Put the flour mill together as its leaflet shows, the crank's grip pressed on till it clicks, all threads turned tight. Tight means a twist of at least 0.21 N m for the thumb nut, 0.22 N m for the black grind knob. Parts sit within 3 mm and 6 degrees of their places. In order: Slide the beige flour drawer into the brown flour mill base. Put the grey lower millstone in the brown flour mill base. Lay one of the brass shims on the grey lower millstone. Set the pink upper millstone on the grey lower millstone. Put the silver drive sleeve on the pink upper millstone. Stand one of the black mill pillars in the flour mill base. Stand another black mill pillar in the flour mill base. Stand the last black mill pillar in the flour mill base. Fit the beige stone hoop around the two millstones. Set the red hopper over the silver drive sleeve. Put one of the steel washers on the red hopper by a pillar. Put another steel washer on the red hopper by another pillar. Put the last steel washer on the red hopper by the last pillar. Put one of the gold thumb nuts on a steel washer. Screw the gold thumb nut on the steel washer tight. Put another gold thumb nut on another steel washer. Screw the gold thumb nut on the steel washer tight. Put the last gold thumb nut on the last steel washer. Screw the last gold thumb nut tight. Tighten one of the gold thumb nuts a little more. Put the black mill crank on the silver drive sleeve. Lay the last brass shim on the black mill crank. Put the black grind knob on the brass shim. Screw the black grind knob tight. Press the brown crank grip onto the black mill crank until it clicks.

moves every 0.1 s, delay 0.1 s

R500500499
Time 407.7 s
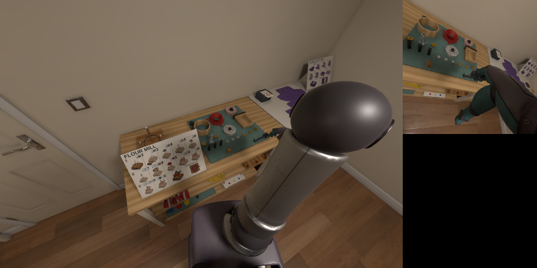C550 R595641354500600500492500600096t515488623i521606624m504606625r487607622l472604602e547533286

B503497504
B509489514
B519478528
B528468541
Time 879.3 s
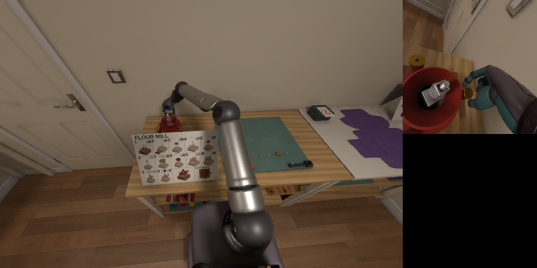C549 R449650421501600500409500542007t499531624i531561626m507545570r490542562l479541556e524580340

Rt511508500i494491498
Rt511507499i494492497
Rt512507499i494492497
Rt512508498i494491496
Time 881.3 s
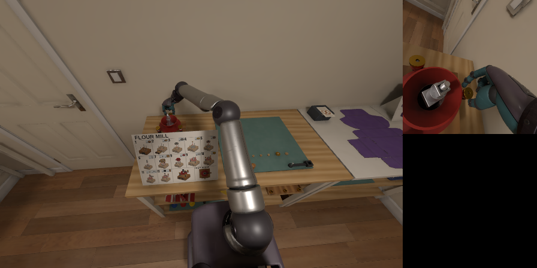C549 R449650421501600500409500542005t499532624i531559625m507545570r490542562l479541556e524580340

Rt511508500i495491498
Rt511508499i495492497
Rt512508498i494492496
Rt512508498i493492496
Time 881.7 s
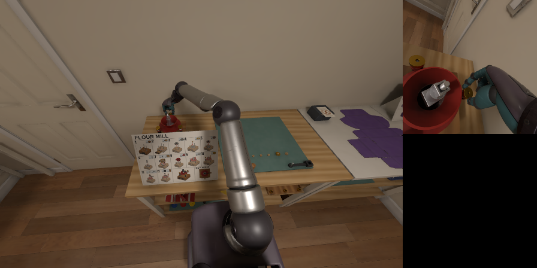C549 R449650421501600500409500542004t502532625i528558626m507545570r490542562l479541556e524580341

Rt513509497i493491496
Rt513510497i494490496
Rt512512496i495489496
Rt511513496i496488496
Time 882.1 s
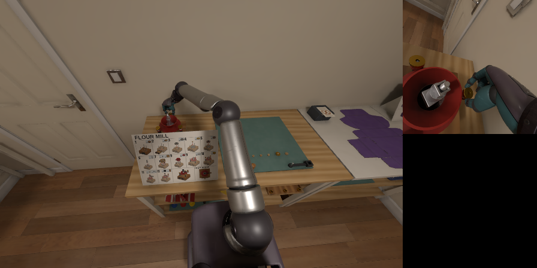C549 R449650421501600500409500542011t508528624i521563626m507545570r490542562l479541556e524580341

hold
Rt503498500i498502500
Rt501495500i499505500
Rt498496500i501504500
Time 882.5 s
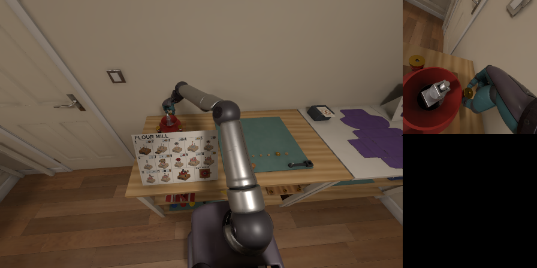C549 R449650421500600500409500542014t516526624i515565626m507545570r490542562l479541556e524580340

Rt493498500i507502500
Rt487503500i513497500
Rt485507500i515494500
Rt489508500i510492500
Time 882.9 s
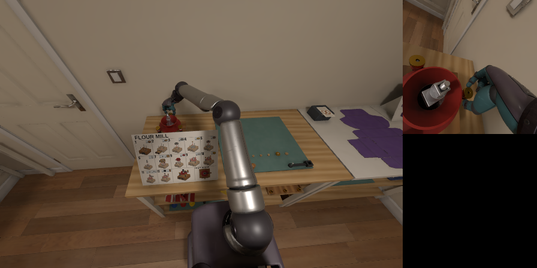C549 R449650421501600500409500542018t509524624i522568626m507545570r490542562l479541556e524580341

Rt498509500i502491499
Rt506512499i495488497
Rt510513498i492487496
Rt511508499i494491497
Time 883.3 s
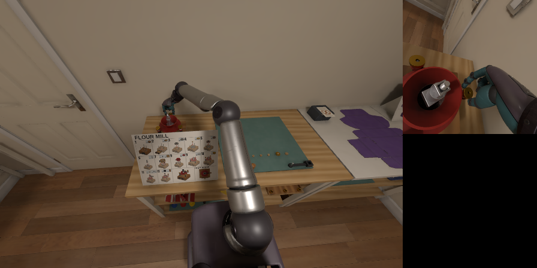C549 R449650421501600500409500542004t500532625i530558625m507545570r490542562l479541556e524580340

Ri495492497
Rt512508499i495492497
Rt512509498i494492496
Rt512510497i493492496
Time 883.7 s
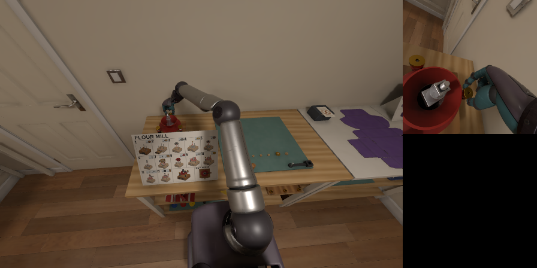C549 R449650421501600500409500542006t503531625i527559626m507545570r490542562l479541556e524580340

Rt512510497i493491496
Rt512511496i494490496
Ri496489496
Rt509513496i498488496
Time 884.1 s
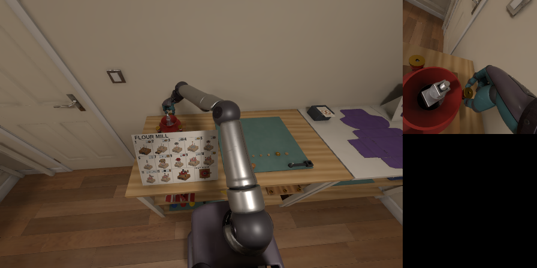C549 R449650421501600500409500542011t510528625i519563626m507545570r490542562l479541556e524580340

Rt503499500i498501500
Rt501496500i498504500
Rt500495500i499505500
Rt496497500i504503500
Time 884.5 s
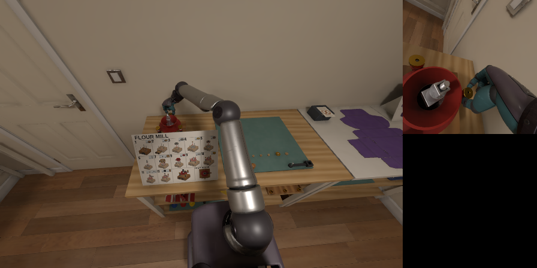C549 R449650421500600500409500542015t515526624i515566626m507545570r490542562l479541556e524580340

Rt490501500i511499500
Rt485506500i515495500
Rt486508500i513493500
Rt494509499i505492499
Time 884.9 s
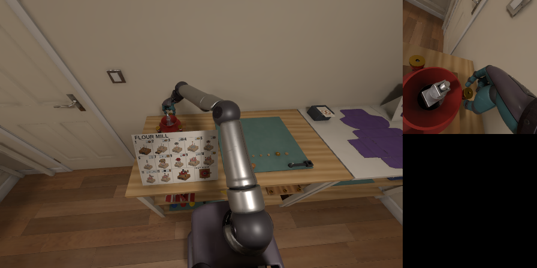C549 R449650421501600500409500542016t506525625i525567626m507545570r490542562l479541556e524580340

Rt503511499i497489498
Rt509513499i493487497
Rt511508500
Rt511508499i495491497
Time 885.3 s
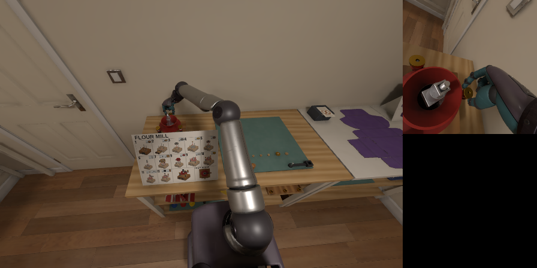C549 R449650421501600500409500542003t501533624i529558625m507545570r490542562l479541556e524580340

Rt511508499i494492497
Rt511508498
Rt512508497i493492496
Rt513510497i493491496
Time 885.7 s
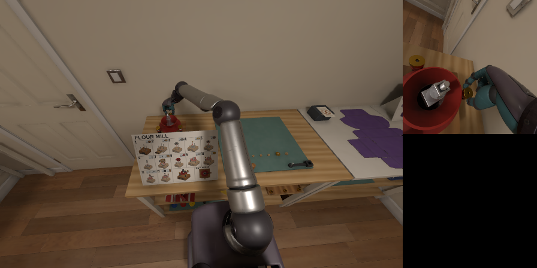C549 R449650421501600500409500542007t504531624i526560626m507545570r490542562l479541556e524580340

Rt513510497i493490496
Rt512512497i495489496
Rt511513496i497488496
Rt505500500i497501500
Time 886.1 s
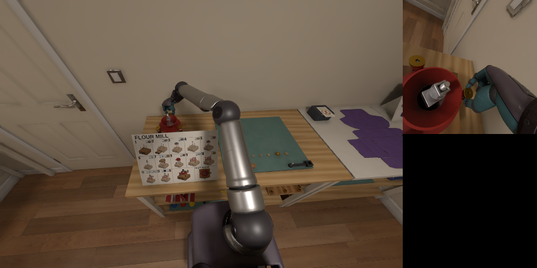C549 R449650421500600500409500542012t511527625i518563626m507545570r490542562l479541556e524580340

Rt502498500i498503500
Rt501496500i499504500
Rt498497499i502503499
Rt492499499i508501499
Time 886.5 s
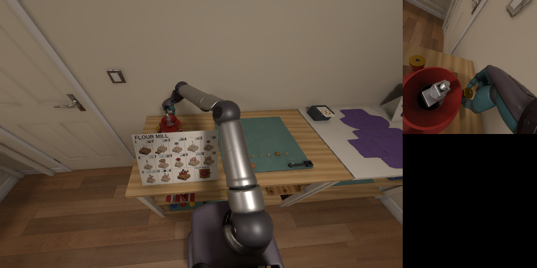C549 R449650421501600500409500542016t515525625i515567626m507545570r490542562l479541556e524580341

Rt486503500i513497500
R501499499t485507500i515493500
Rt491508500i509492500
Rt500510500i501490499
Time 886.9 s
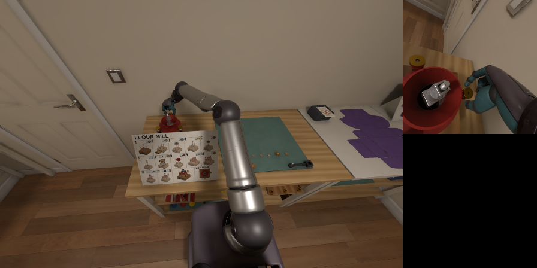C549 R449650421501600500409500542014t503526624i528565626m507545570r490542562l479541556e524580340

Rt507512499i494488497
Rt510513498i493487496
Rt511508499i494491497
Ri494492497
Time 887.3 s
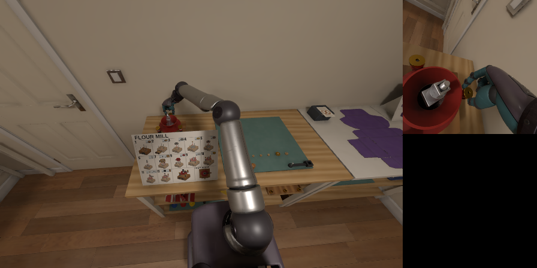C549 R449650421501600500409500542003t501533624i529557625m507545570r490542562l479541556e524580341

Rt511508499
Rt512509498i494492497
Rt512510497i493492496
Rt513511496i493491496
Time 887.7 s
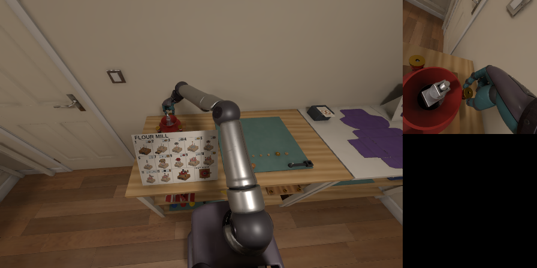C549 R449650421501600500409500542007t504530625i526560626m507545570r490542562l479541556e524580341

Rt512512496i494490496
Rt510513496i496489496
hold
Rt502499500i497502500
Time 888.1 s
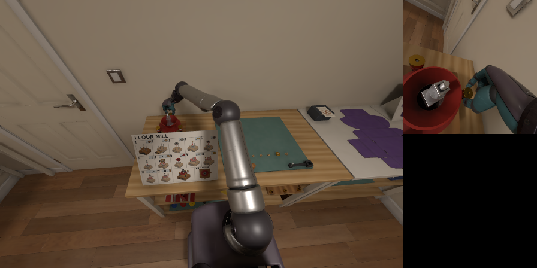C549 R449650421501600500409500542012t514527624i518563626m507545570r490542562l479541556e524580340

Rt501496500i499505500
Rt499495500
Rt494497500i505502500
Rt488501500i511498500
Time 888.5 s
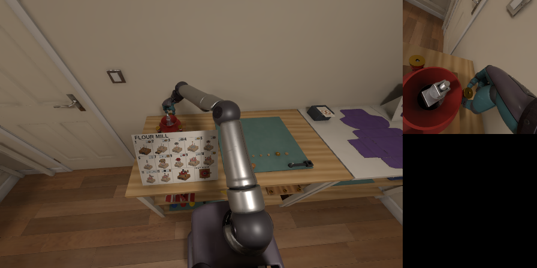C549 R449650421501600500409500542017t515524624i515568626m507545570r490542562l479541556e524580340

Rt485506500i515494500
Rt489509500i512492500
Rt496510499i504492499
Rt505512499i497489498
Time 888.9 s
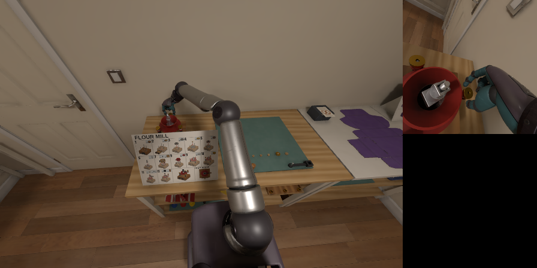C549 R449650421501600500409500542012t500527625i530563626m507545570r490542562l479541556e524580341

Rt509513498i492487496
Rt511508499i494491497
hold
Rt511507499i494492497
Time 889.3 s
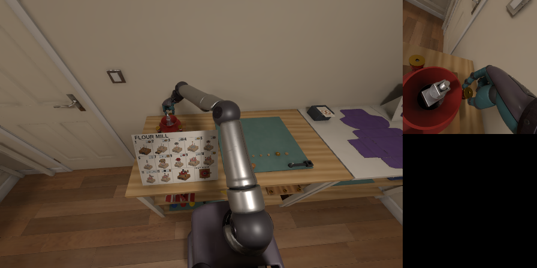C549 R449650421501600500409500542003t501533624i528558625m507545570r490542562l479541556e524580341

Rt512508498
Rt512509497i493492496
Rt513510497i494491496
Rt513511497i494490496
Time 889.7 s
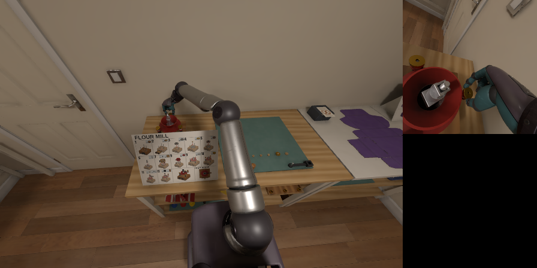C549 R449650421501600500409500542008t505530624i525561626m507545570r490542562l479541556e524580341

Ri495489496
Rt510513496i496488496
Rt504500500i496501500
Rt502497500i498503500
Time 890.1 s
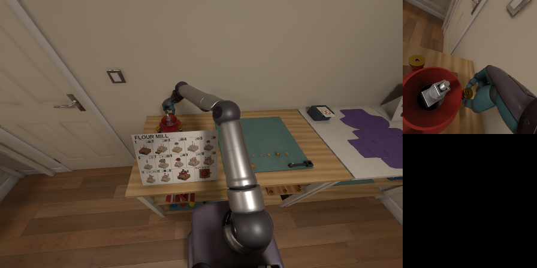C549 R449650421500600500409500542012t513527625i517564626m507545570r490542562l479541556e524580340

Rt501496500i500505500
Rt497497499i504503499
Rt491500500i510500500
Rt485504500i514496500
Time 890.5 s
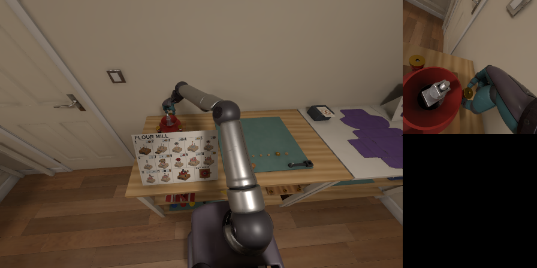C549 R449650421501600500409500542018t515524624i516568626m507545570r490542562l479541556e524580341

Rt485507500i513493500
Rt492509500i507492500
Rt502511499i499490498
Rt509513499i494487497
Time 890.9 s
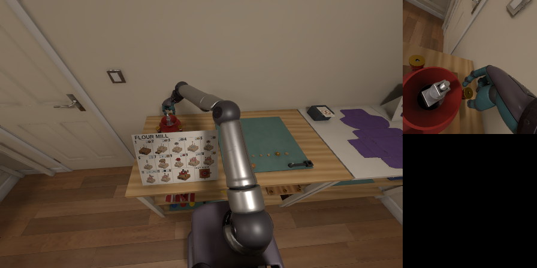C549 R449650421501600500409500542010t499529624i531562626m507545570r490542562l479541556e524580341

Rt510512498i493488496
Rt511508499i494491497
Rt511507499i494492497
Rt512508499i494492497
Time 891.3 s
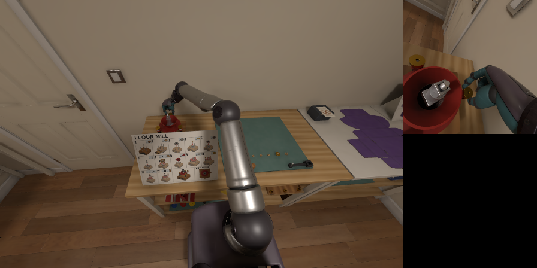C549 R449650421501600500409500542003t501533624i528558625m507545570r490542562l479541556e524580341

Rt513509498i494492497
Rt513510497i494491496
Rt513511496i494490496
Ri494489496
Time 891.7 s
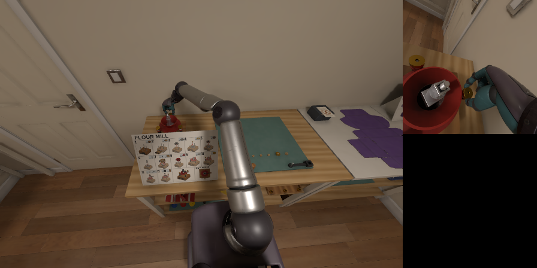C549 R449650421501600500409500542009t507529625i524562626m507545570r490542562l479541556e524580340

Rt510513496
hold
Rt503498500i498503500
Rt501495500i498505500
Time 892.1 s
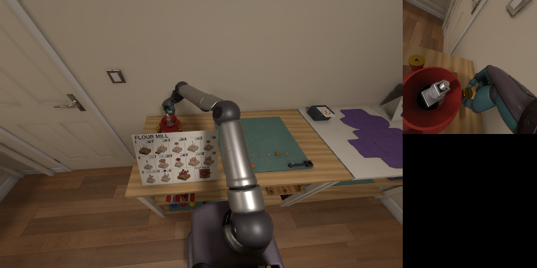C549 R449650421500600501409500542012t514527624i516564626m507545570r490542562l479541556e524580340

R501499498t499496500i500505500
Rt493498500i506502500
Rt487503500i513498500
Rt485507500i515494500
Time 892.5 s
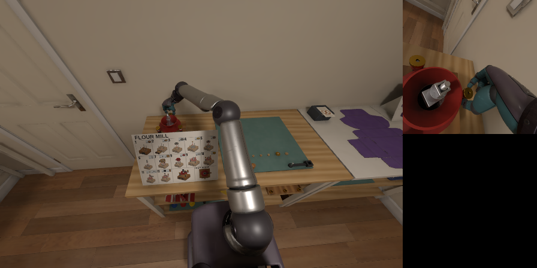C549 R449650421501600500409500542018t513523624i517568626m507545570r490542562l479541556e524580341

Rt490508499i511492499
Rt498509500i502491499
Rt506512499i495488498
Rt510513499i493487497
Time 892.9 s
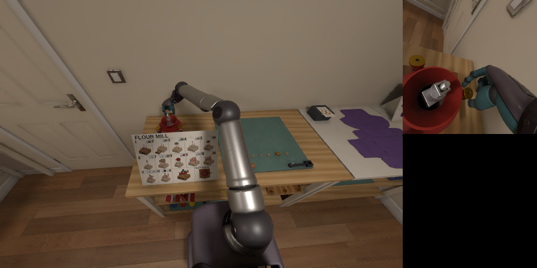C549 R449650421501600500409500542007t499531624i532561625m507545570r490542562l479541556e524580341

Rt511508499i494491497
hold
Rt511507498i494492496
Rt512508498i494492496
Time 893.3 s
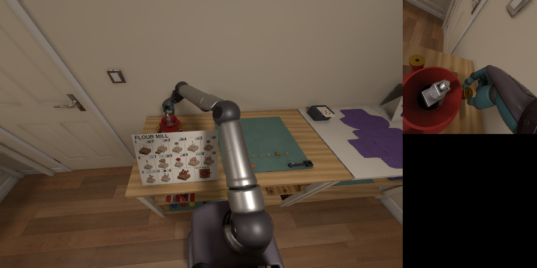C549 R449650421501600500409500542005t503532624i528559626m507545570r490542562l479541556e524580341

Rt512509497i493492496
Rt512510497i493491496
Rt512511496i494490496
Rt511513496i496489496
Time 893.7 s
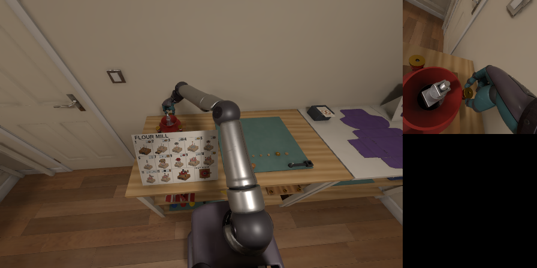C549 R449650421501600500409500542010t508528624i522562626m507545570r490542562l479541556e524580340

hold
Rt503499500i497501500
Rt502496500i498504500
Rt501496500i500504500
